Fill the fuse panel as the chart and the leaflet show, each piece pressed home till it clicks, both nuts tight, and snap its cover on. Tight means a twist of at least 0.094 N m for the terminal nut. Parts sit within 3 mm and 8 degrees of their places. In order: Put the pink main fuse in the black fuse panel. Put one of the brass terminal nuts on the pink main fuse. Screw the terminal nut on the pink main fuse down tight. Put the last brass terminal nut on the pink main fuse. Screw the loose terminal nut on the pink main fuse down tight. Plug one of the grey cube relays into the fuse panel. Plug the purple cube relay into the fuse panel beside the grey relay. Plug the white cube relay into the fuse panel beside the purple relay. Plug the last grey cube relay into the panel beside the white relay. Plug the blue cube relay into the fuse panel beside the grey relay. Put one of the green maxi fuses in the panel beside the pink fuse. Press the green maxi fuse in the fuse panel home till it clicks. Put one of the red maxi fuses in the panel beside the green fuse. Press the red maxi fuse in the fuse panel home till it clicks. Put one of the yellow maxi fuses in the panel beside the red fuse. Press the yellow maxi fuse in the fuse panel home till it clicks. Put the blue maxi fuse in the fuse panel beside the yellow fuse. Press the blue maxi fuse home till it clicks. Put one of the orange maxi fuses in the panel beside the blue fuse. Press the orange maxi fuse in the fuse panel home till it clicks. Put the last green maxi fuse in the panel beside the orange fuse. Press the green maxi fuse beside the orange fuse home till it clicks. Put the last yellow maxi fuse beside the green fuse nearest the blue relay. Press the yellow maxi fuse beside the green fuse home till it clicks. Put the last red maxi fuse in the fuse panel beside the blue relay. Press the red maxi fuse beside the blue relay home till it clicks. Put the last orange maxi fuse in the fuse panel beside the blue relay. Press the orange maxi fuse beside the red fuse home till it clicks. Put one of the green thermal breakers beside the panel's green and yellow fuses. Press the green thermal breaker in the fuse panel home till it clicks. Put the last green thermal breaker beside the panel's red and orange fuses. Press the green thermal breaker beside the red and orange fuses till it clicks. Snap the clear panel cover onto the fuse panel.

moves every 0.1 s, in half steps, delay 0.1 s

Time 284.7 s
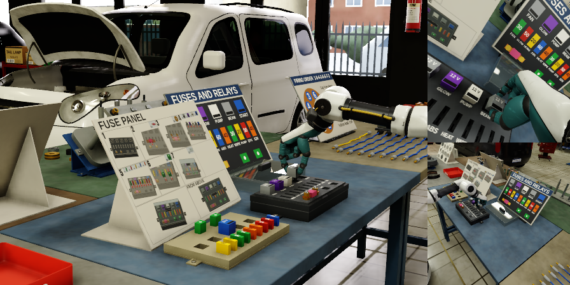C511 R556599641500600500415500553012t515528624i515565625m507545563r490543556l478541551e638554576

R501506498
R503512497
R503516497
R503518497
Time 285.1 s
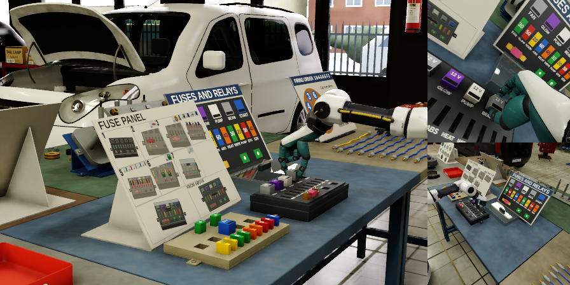C511 R556601641500600500415500553012t515528624i515565625m507545563r490543556l478541551e637554575

R503524495
R501530496500500500500
R503532495
R503532495
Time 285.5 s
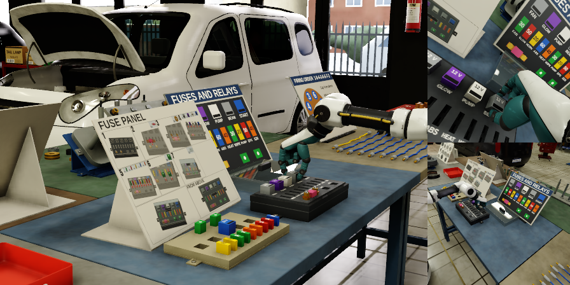C511 R556603641499600501415499553012t515528623i515564624m507545563r490543556l478541551e636554574

hold
R503510495
R503496495
R503492497
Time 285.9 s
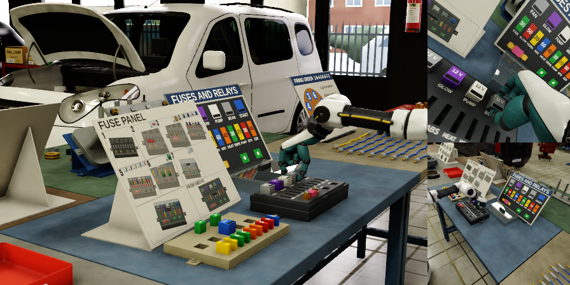C511 R556603641500600501415499553012t515528623i515565625m507545563r490543556l478541551e636554574

hold
R503494495
hold
hold
hold
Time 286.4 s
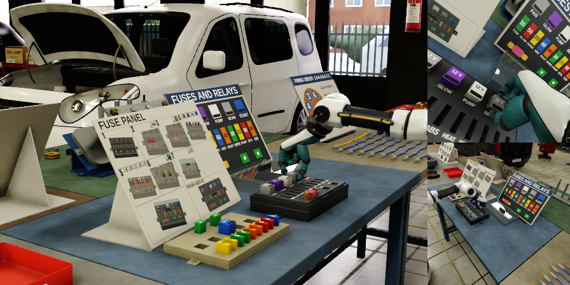C511 R556603641500600500415500553012t515527623i515565625m507545563r490543556l478541551e637555575

hold
R505494494
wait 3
Rt501510498i502490498
Rt500499500i500499500
